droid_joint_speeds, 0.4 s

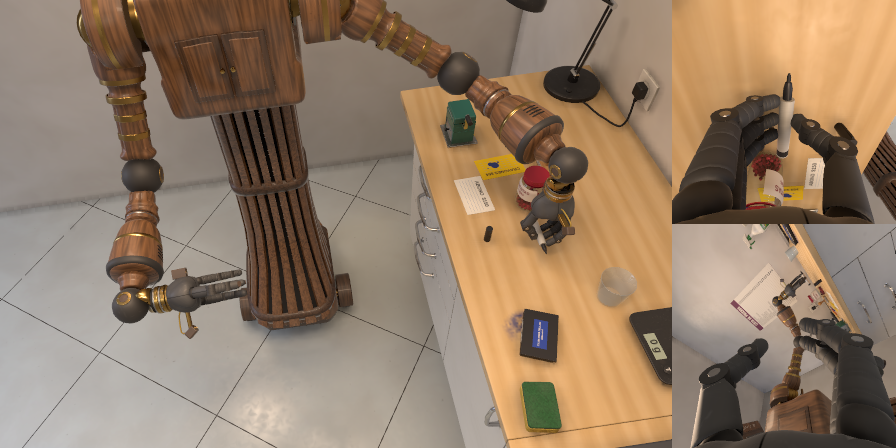R joints 18 5 68 97 -94 122, 541 -46 158, -4 100 5, -58 2 -82, 36, tips 0 -28 145, 23 26 146, 0 26 146, -23 101 130. L joints 16 54 61 53 -88 64, 463 677 69, 1 -2 -100, -6 -100 2, 11, tips 0 17 145, 23 -13 146, 0 -13 147, -23 -13 147. Torso joints 917. Camera 1206 167 1165, -62 2 -79, 12 99 -7

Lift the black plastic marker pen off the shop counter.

[0.00, 0.00, 0.00, 0.00, 0.00, 0.00, 0.71, 0.000, 0.000, 0.000, 0.000, 0.000, 0.000, 0.000, 0.000, 0.000, 0.000, 0.000, 0.000, -0.31, 0.11, 0.63, 0.61, -0.08, -0.31, 1.00, 0.000, 0.000, 0.000, 0.000, 0.000, 0.000, 0.000, 0.000, 0.000, 0.000, 0.000, 0.000, 0.000]
